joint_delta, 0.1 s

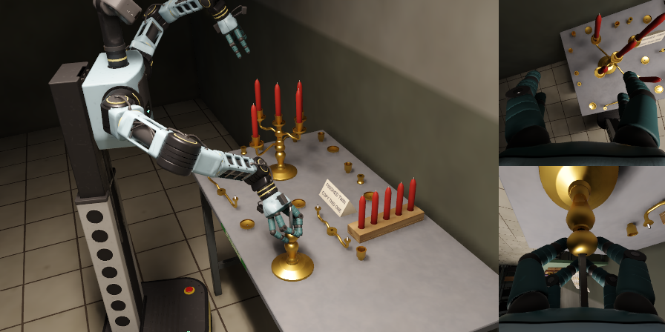R joints 84 56 -119 98 36 -69 28, 539 -394 894, 44 -49 -75, 77 64 3, 32, tips 18 -23 130, 19 25 131, -19 5 130, -19 -4 130. L joints 149 70 -117 116 96 -92 130, 462 319 1260, 45 10 -89, 0 -99 -11, 112, tips 19 66 131, 19 -66 131, -19 -66 131, -19 66 131. Torso joints 769. Base. Camera 367 -1599 1828, 4 87 -50, 99 -9 -7

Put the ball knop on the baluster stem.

R495498499495497506503485t500529487i500454472m500463468r500536468 L500501500500500500500500 B500500500
